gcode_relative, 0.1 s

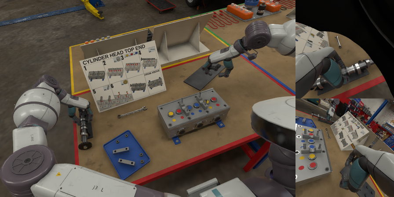R 638 -160 159, 0 -1 -100, 69 73 -1, 13, tips 24 35 134, 26 82 135, 9 55 92. L 723 546 37, -25 14 -96, -1 99 15, 14, tips 21 -34 153, 23 -82 154, 9 -56 79. Base. Camera 98 337 752, 66 -16 -73, -33 -94 -9

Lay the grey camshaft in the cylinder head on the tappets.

T2 G91 G1 X-0.2 Y-0.1 Z5.1 A0.0 B0.0 C0.0 S0.0
